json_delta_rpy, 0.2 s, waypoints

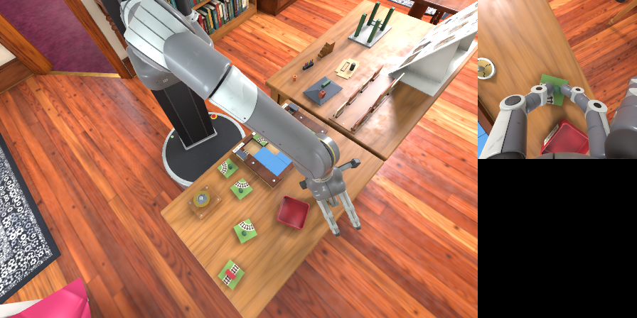R 745 267 38, 18 30 -94, 96 -26 10, 12, tips 0 -19 176, 30 125 157, 0 16 179, -30 125 157. Base. Camera 835 -41 753, -43 14 -89, 47 88 -9

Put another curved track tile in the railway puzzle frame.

{"arm": {"position": {"x": 0.0, "y": 0.1, "z": 0.2}, "grip": 0.00, "thumb": {"thumb_x": 0.0, "thumb_y": 6.9, "thumb_z": -3.0}, "index": {"index_x": 0.0, "index_y": -4.5, "index_z": 4.0}, "middle": {"middle_x": 0.0, "middle_y": -12.6, "middle_z": -5.6}, "ring": {"ring_x": 0.0, "ring_y": -4.5, "ring_z": 3.5}}, "base": {"forward": -0.2, "left": 0.0, "turn_left": 0.0}}
